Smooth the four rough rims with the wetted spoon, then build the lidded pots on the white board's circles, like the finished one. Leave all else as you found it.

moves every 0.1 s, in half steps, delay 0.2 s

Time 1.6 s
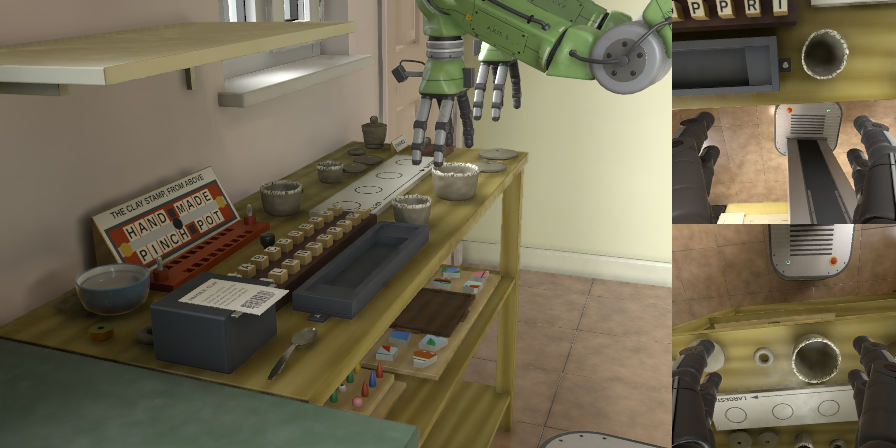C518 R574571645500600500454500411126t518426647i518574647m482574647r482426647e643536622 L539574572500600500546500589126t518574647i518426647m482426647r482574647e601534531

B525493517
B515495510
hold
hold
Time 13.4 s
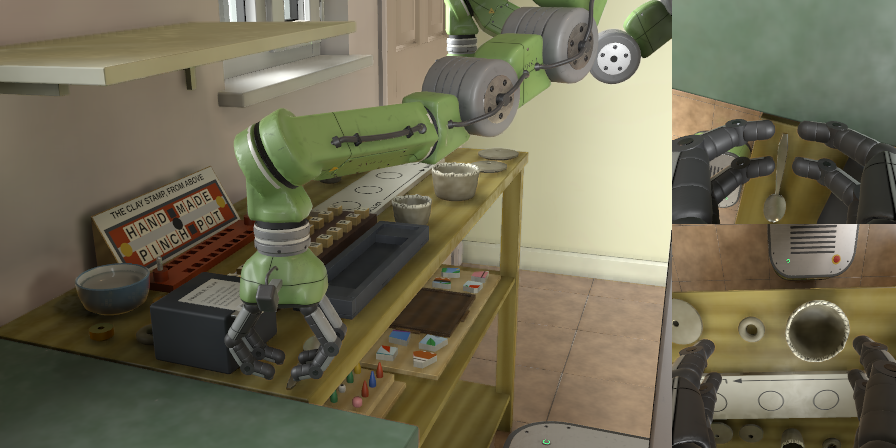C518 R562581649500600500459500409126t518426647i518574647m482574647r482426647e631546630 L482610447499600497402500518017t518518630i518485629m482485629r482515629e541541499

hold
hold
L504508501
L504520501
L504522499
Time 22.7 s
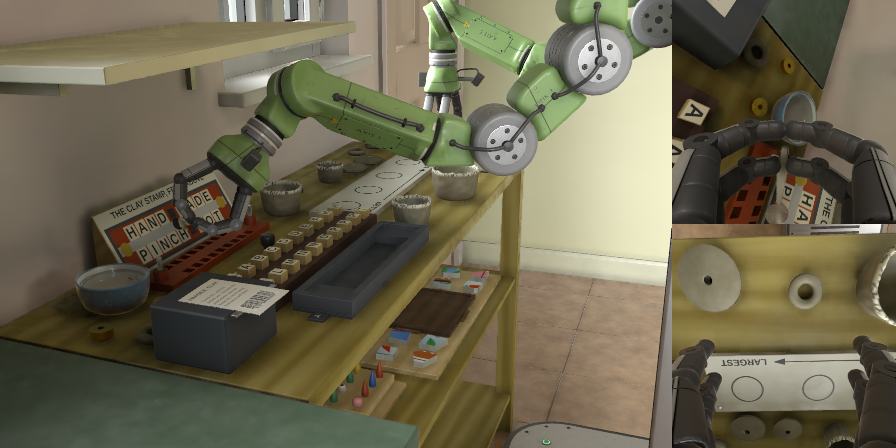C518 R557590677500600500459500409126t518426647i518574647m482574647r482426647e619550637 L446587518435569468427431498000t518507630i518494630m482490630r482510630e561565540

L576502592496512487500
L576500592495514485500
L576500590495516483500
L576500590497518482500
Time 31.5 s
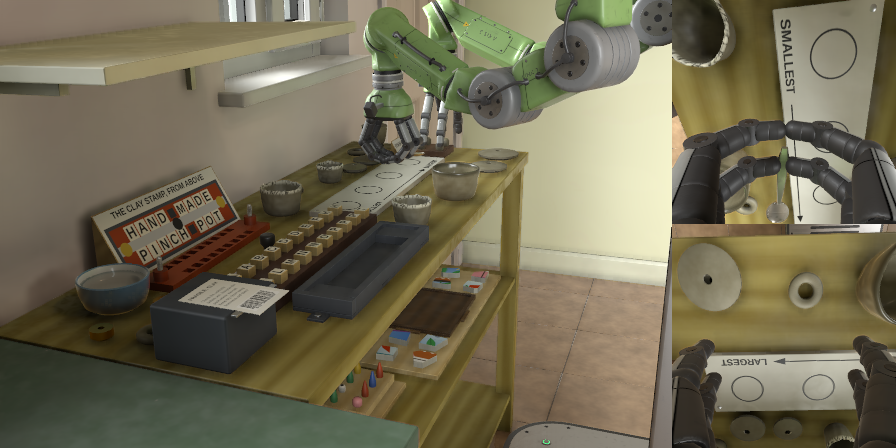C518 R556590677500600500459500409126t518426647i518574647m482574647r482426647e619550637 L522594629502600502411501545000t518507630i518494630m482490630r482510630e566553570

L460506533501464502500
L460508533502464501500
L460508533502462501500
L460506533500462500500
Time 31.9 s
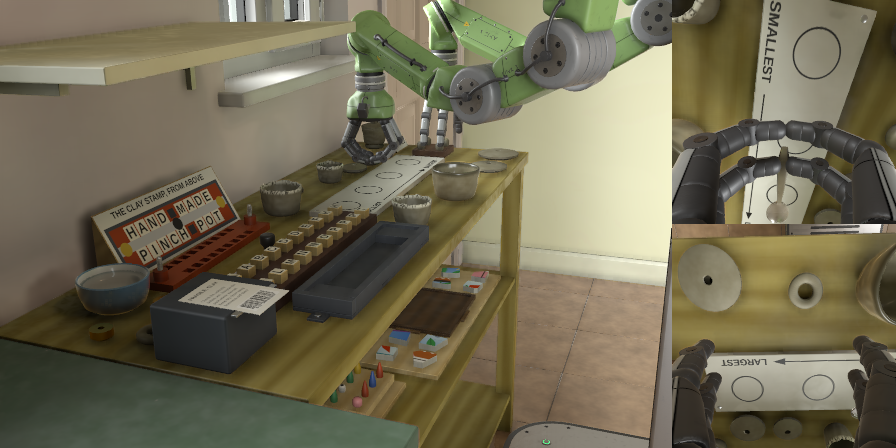C518 R557590677500600500459500409126t518426647i518574647m482574647r482426647e619550637 L514596637501600503402500520000t518507630i518494630m482490630r482510630e559552577

L461506531500462500500
L461506531502464501500
L465506529502466501500
L472502523502474501500
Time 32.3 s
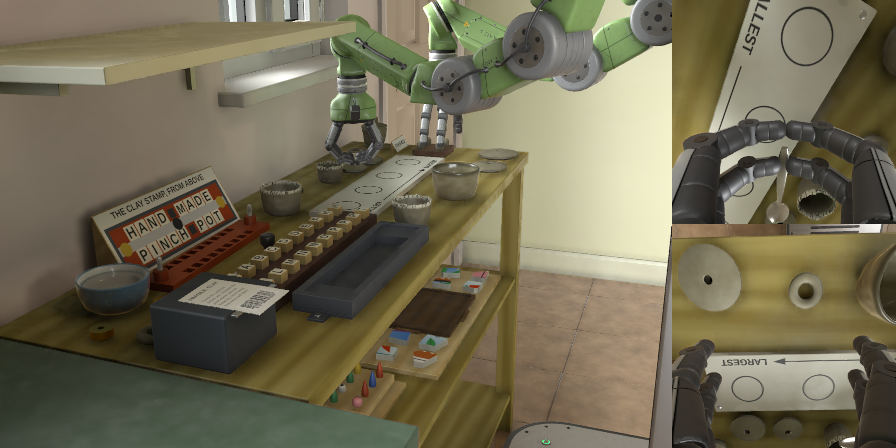C518 R556590677500600500459500409126t518426647i518574647m482574647r482426647e619550637 L505598644501600502400501493000t518507630i518494630m482490630r482510630e552548584

L479502515501482502500
L489500505501490502500
L498498501
hold
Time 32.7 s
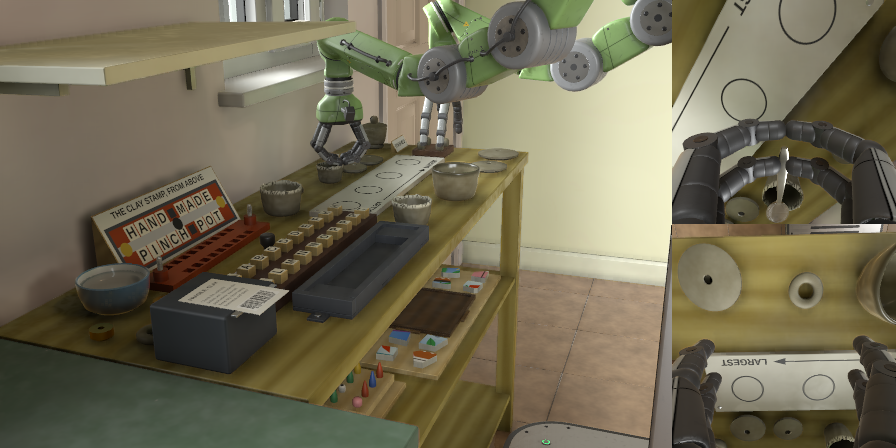C518 R556590677500600500459500409126t518426647i518574647m482574647r482426647e619550637 L499599649500600503403500476000t518507630i518494630m482490630r482510630e549545588

hold
hold
L489502497
L477506494
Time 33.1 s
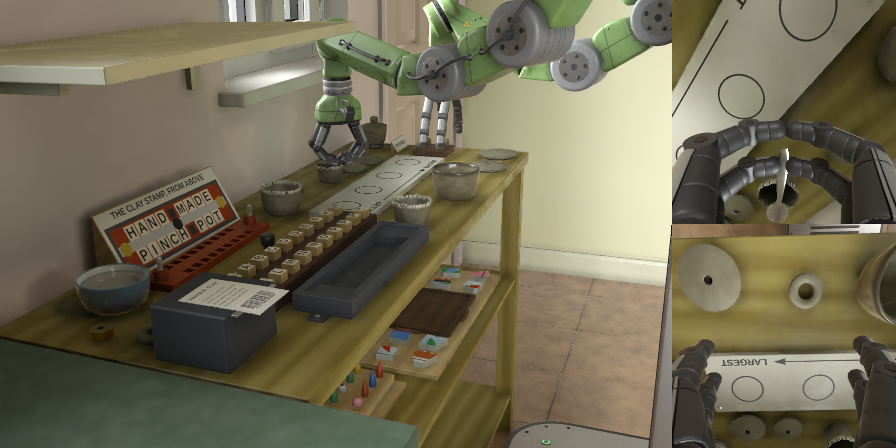C518 R557590677500600500459500409126t518426647i518574647m482574647r482426647e619550637 L499599649499600503403500475000t518507630i518494630m482490630r482510630e549545588

L470512492
L472516492
L483514486
L496508480
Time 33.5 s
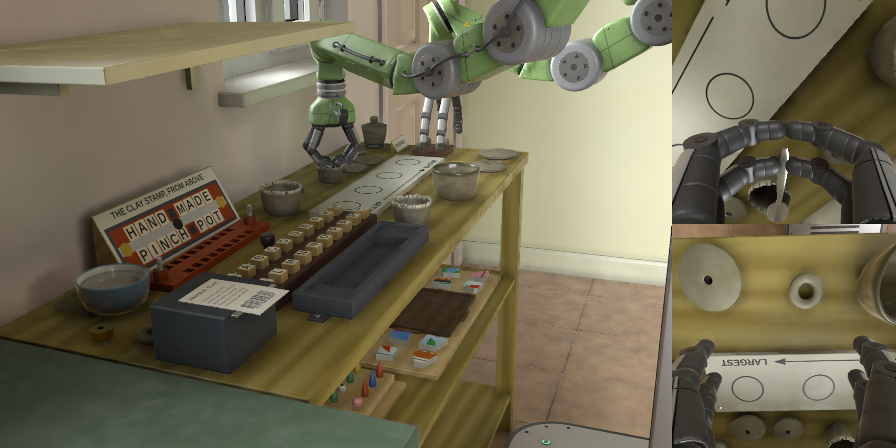C518 R557590677500600500459500409126t518426647i518574647m482574647r482426647e619550637 L495600648499600503403500476000t518507630i518494630m482490630r482510630e547543589

L508504477
L515500474
L520498475
L523500478
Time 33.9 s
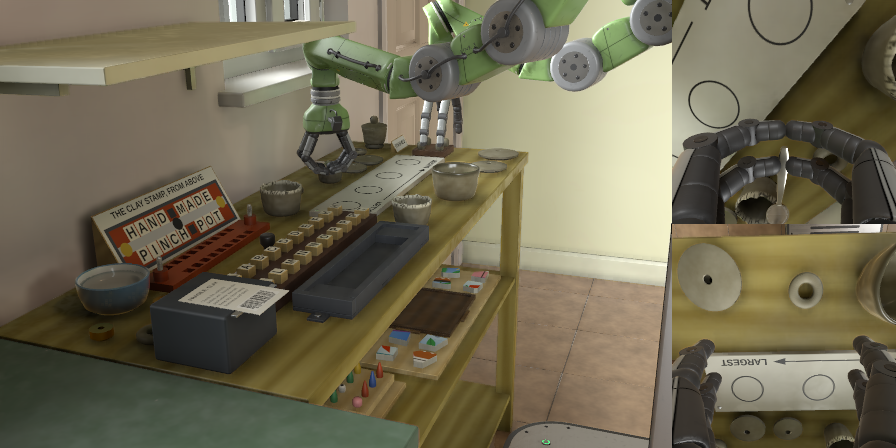C518 R557590677500600500459500409126t518426647i518574647m482574647r482426647e619550637 L494603645499600503403500475000t518507630i518494630m482490630r482510630e547546585

L527500486
L529498491
L531498499
L528498504
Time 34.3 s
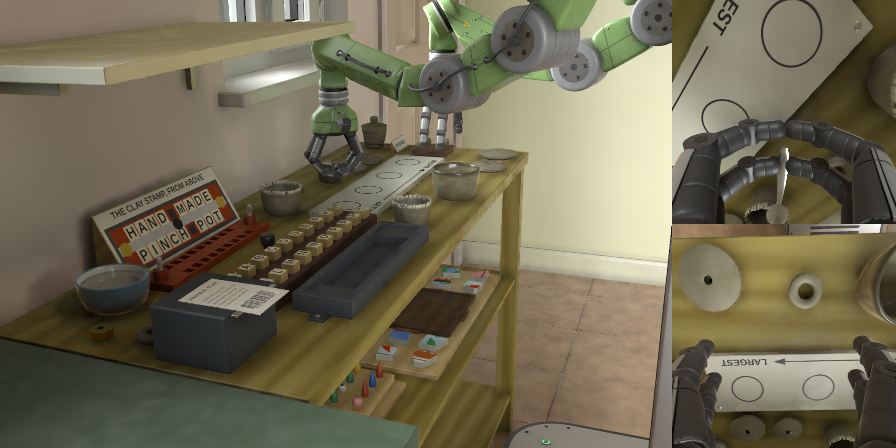C518 R556590677500600500459500409126t518426647i518574647m482574647r482426647e619550637 L498603641499600503403500476000t518507630i518494630m482490630r482510630e551551582

L526500511
L524500516
L517498522
L511498524
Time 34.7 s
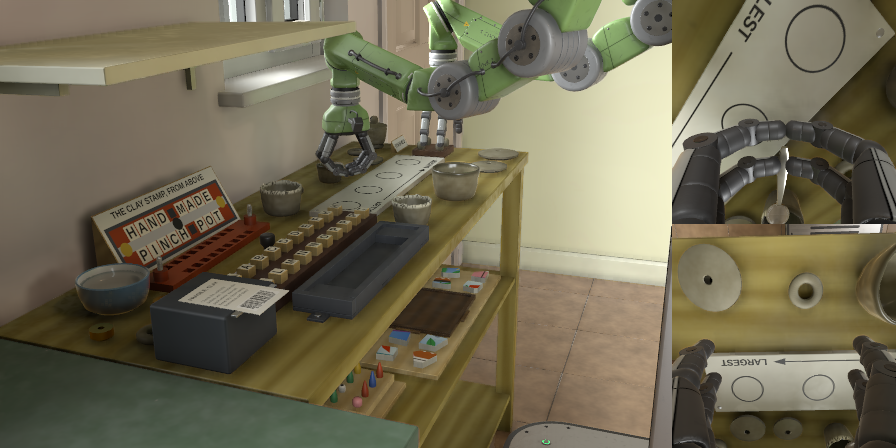C518 R557590677500600500459500409126t518426647i518574647m482574647r482426647e619550637 L504603643499600503403500475000t518507630i518494630m482490630r482510630e554552583

L506498525
L501498525
L495498525
L491498524
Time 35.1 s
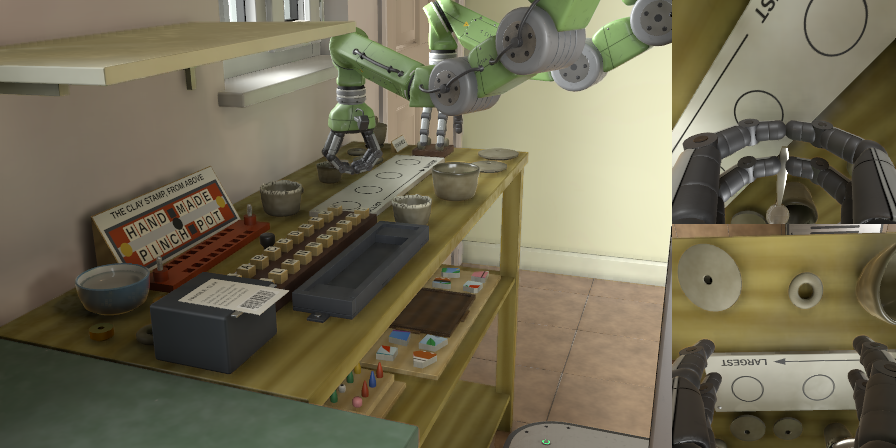C518 R556590677500600500459500409126t518426647i518574647m482574647r482426647e619550637 L506603648499600503403500475000t518507630i518494630m482490630r482510630e553549586

L481498520
L477498515
L475498508
L475498499
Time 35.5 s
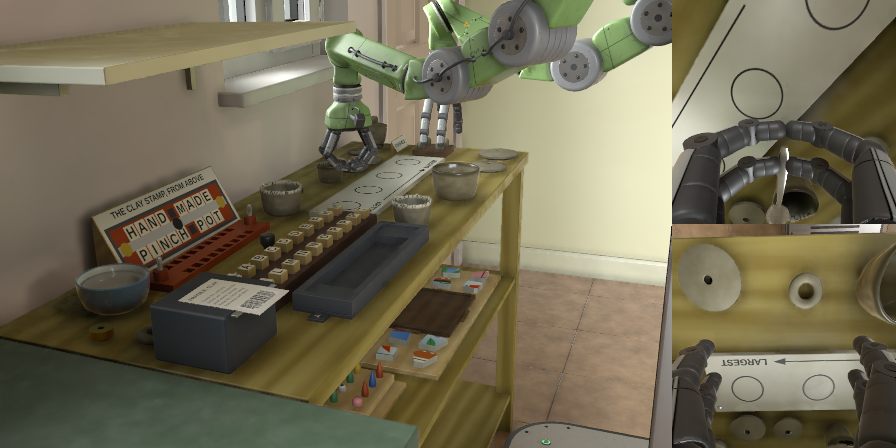C518 R557590677500600500459500409126t518426647i518574647m482574647r482426647e619550637 L503603653499600503403500476000t518507630i518494630m482490630r482510630e550544591

L473496494
L474496489
L476498484
L481498479
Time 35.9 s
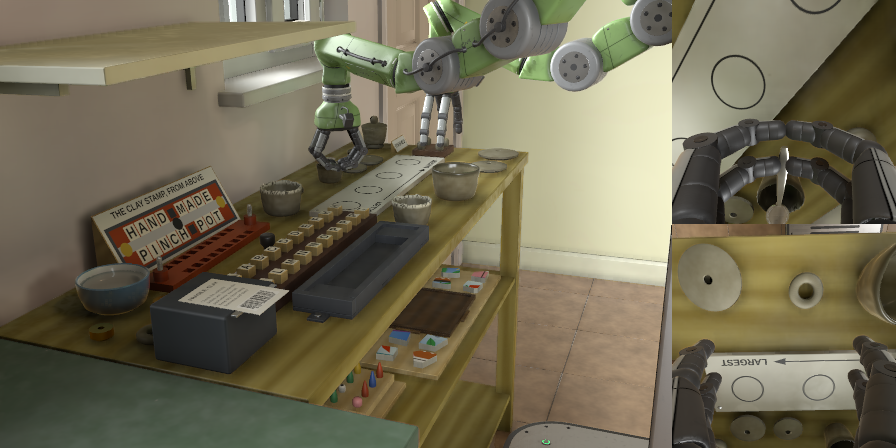C518 R557590677500600500459500409126t518426647i518574647m482574647r482426647e619550637 L497603654499600503403500476000t518507630i518494630m482490630r482510630e546541592

L486500473
L491498471
L497498470
L503498470
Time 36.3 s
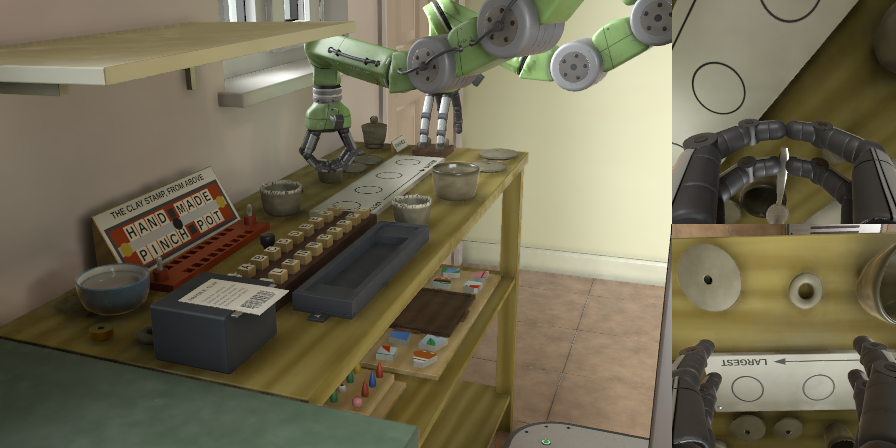C518 R556590677500600500459500409126t518426647i518574647m482574647r482426647e619550637 L493603649499600503403500476000t518507630i518494630m482490630r482510630e545543589

L507492475
L510484484
L517480501
L524480518
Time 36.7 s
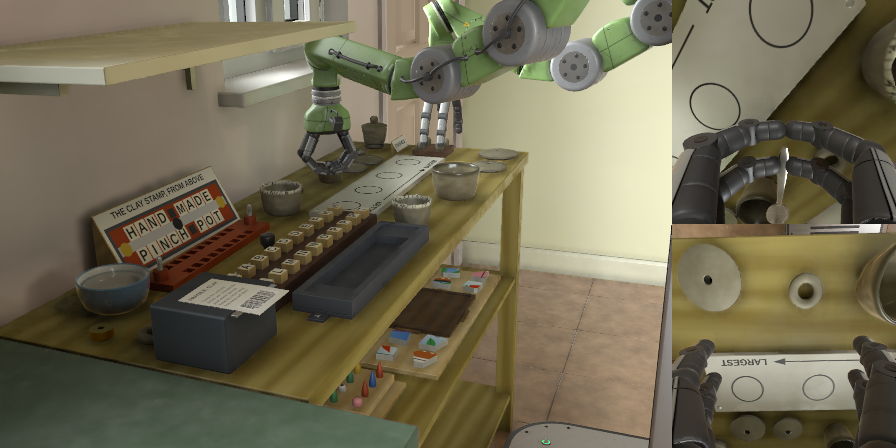C518 R557590677500600500459500409126t518426647i518574647m482574647r482426647e619550637 L493602644499600503403500476000t518507630i518494630m482490630r482510630e547546586

L519486515
L508492506
hold
hold
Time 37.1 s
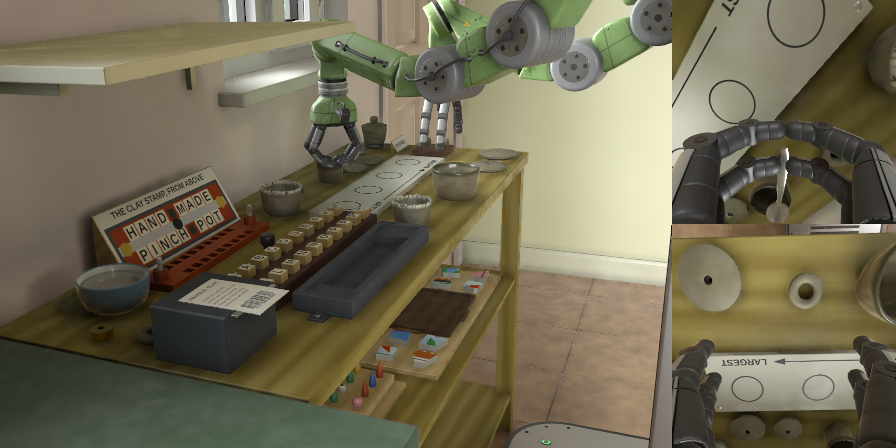C518 R557590677500600500459500409126t518426647i518574647m482574647r482426647e619550637 L497599647499600503403500476000t518507630i518494630m482490630r482510630e548545587

hold
hold
hold
hold
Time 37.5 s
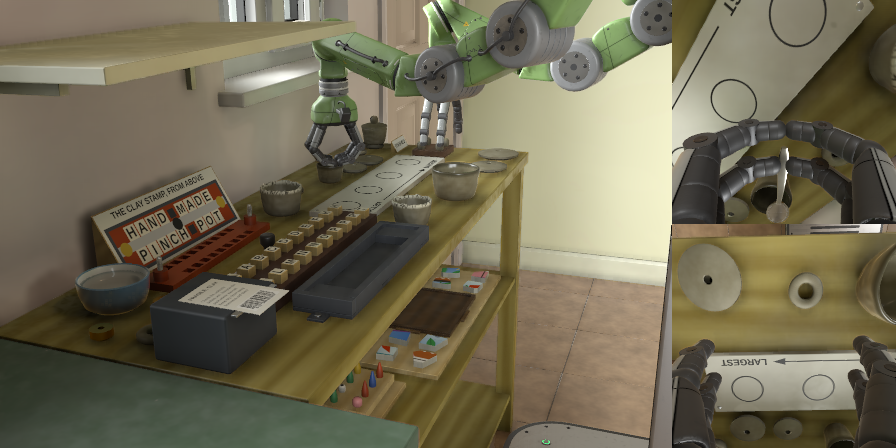C518 R556590677500600500459500409126t518426647i518574647m482574647r482426647e619550637 L497599647499600503403500476000t518507630i518494630m482490630r482510630e548545587

hold
L503496474499500504500
L505496448496498507500
L506498417493498512500
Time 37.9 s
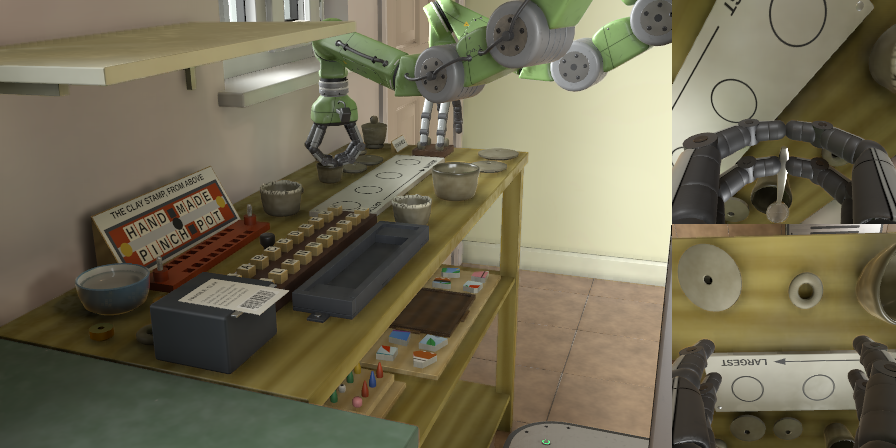C518 R557590677500600500459500409126t518426647i518574647m482574647r482426647e619550637 L497599647499600503403500476000t518507630i518494630m482490630r482510630e549546586

L506498396493498517500
L504500382491498519500
L503500380489498520500
L499502379487496519500
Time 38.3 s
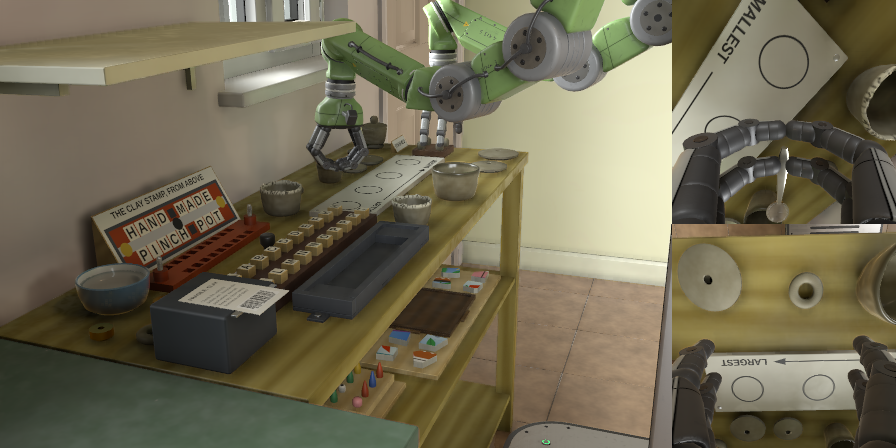C518 R557590677500600500459500409126t518426647i518574647m482574647r482426647e619550637 L498598629489599499404489474000t518507630i518494630m482490630r482510630e558556573

L497504380487496519500
L490504380489496520500
L487504381489498520500
L481500382489496518500
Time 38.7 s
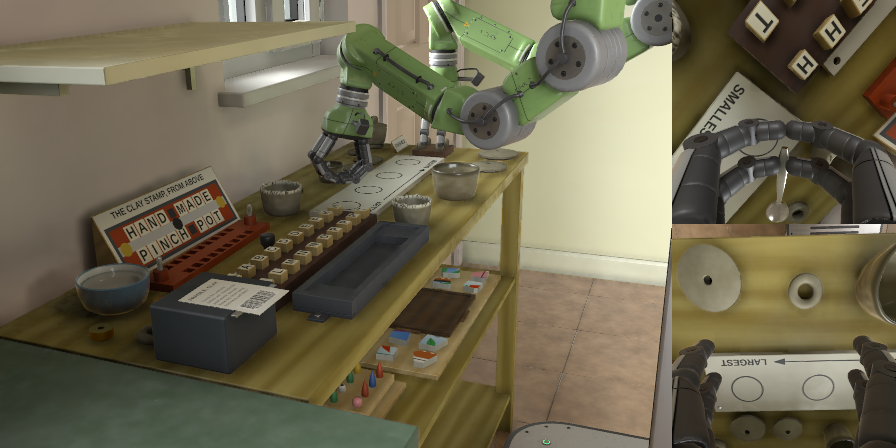C518 R556590677500600500459500409126t518426647i518574647m482574647r482426647e619550637 L497599604476597492407474474000t518507630i518494630m482490630r482510630e568563559

L475498384489496518500
L467496387489496518500
L459494387489496518500
L452488391490496516500
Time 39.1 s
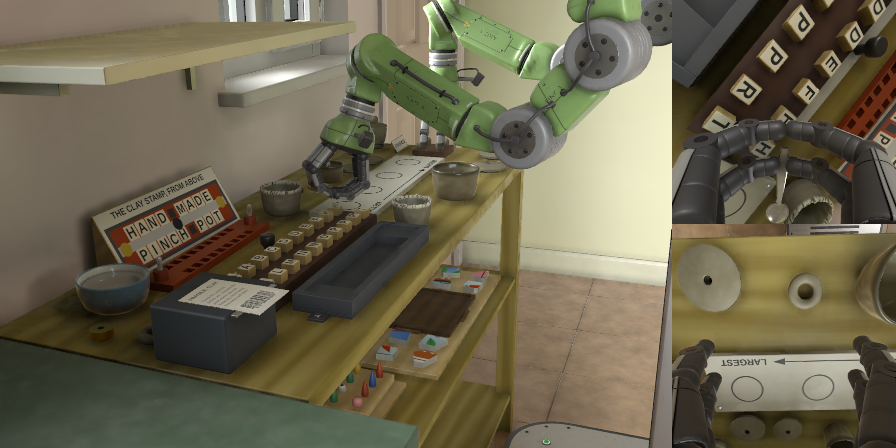C518 R557590677500600500459500409126t518426647i518574647m482574647r482426647e619550637 L493599584465593486411462474000t518507630i518494630m482490630r482510630e574566550

L449486394492496515500
L445486395492496515500
L442484399492496515500
L436482400492496515500
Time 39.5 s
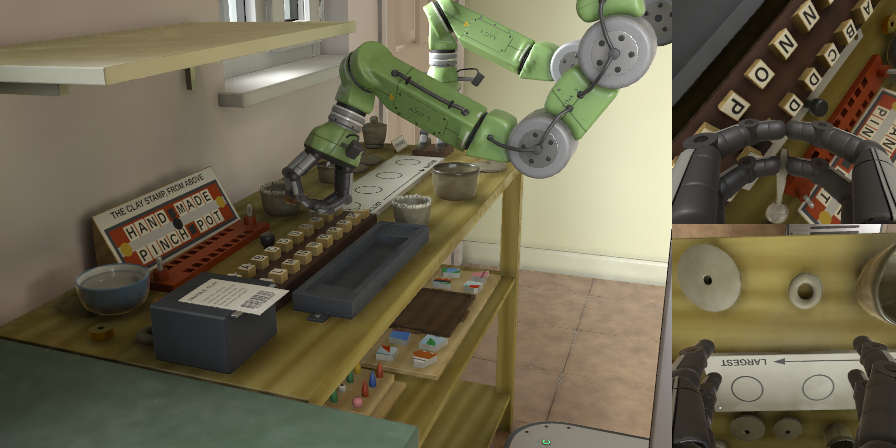C518 R556590677500600500459500409126t518426647i518574647m482574647r482426647e619550637 L482597558455587479417451474000t518507630i518494630m482490630r482510630e578568544

L433484403492498515500
L430484406492498515500
L428484407493498512500
L426484410491500513500
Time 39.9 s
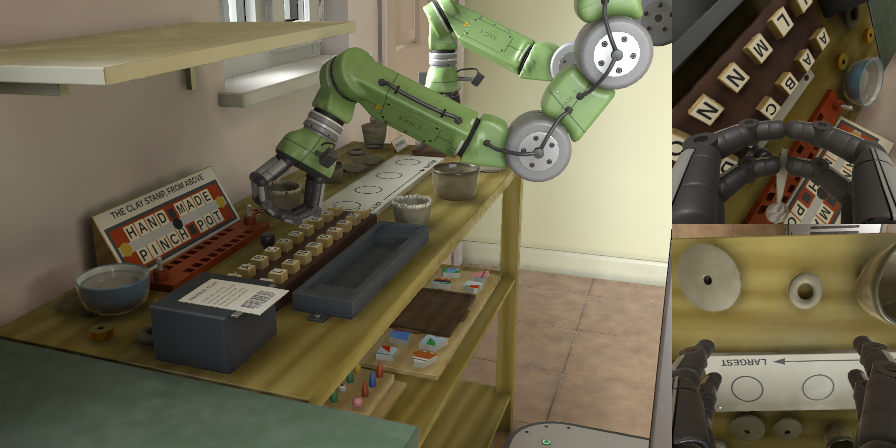C518 R556590677500600500459500409126t518426647i518574647m482574647r482426647e619550637 L468593538447581474423441475000t518507630i518494630m482490630r482510630e572568543

L424484410491502511500
L423486413488502510500
L421484413488504508500
L420488416485508505500
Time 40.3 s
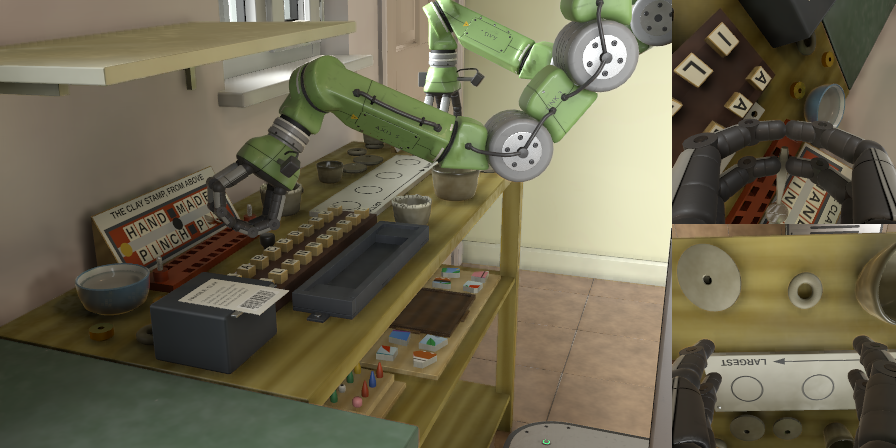C518 R556590677500600500459500409126t518426647i518574647m482574647r482426647e619550637 L452590519441575470427435479000t518507630i518494630m482490630r482510630e561566539

L420492416482510503500
L419496418480512502500
L422500423479514500500
L437500438481512500500
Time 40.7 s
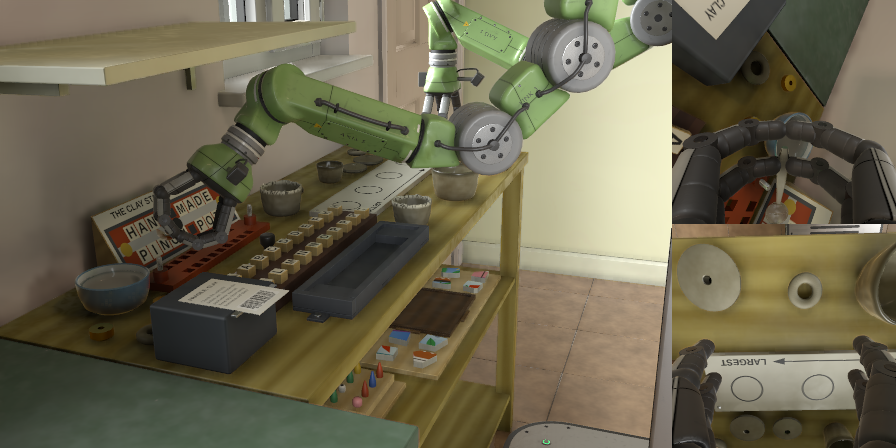C518 R556590677500600500459500409126t518426647i518574647m482574647r482426647e619550637 L435589502438570465428431490000t518507630i518494630m482490630r482510630e547561534

L457500455485508500500
L478498477492506500500
L494496494
hold
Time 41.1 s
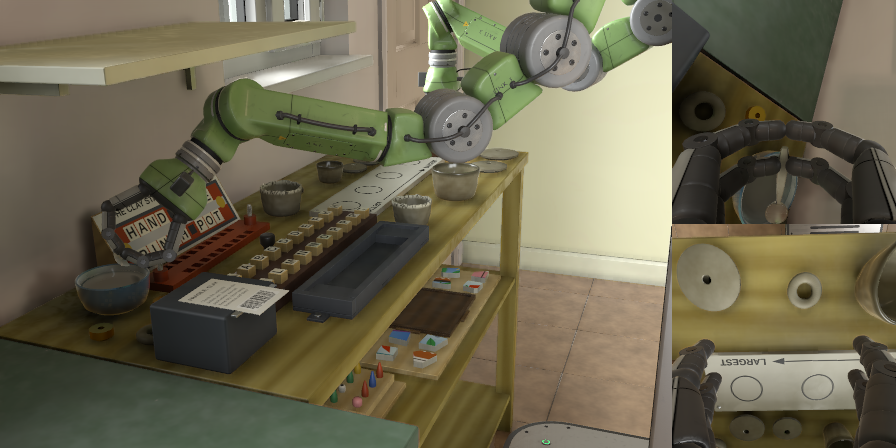C518 R556590677500600500459500409126t518426647i518574647m482574647r482426647e619550637 L423590490436567462427432503000t518507630i518494630m482490630r482510630e539556530

hold
hold
hold
hold
